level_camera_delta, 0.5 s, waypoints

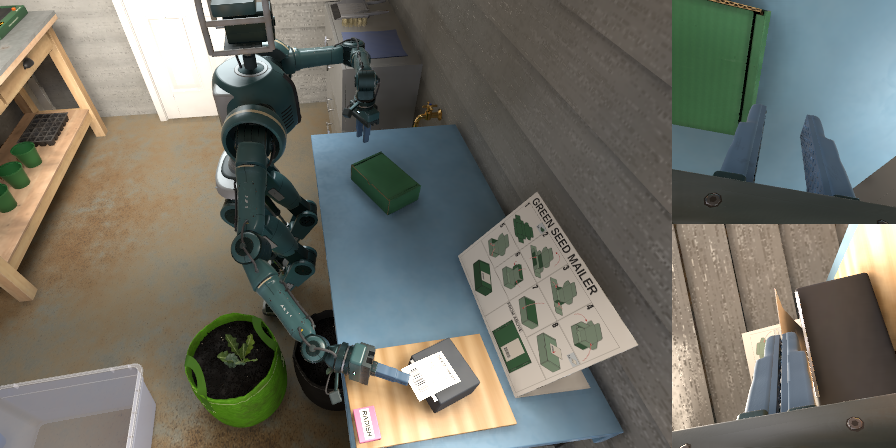R 147 871 299, 94 -1 -33, 1 100 0, 0. L 92 829 1123, 0 100 0, -54 0 84, 28. Base. Camera 975, 0 76 65, 100 0 0

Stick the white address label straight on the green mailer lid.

R501447532500495500499 L500500500 B500500500
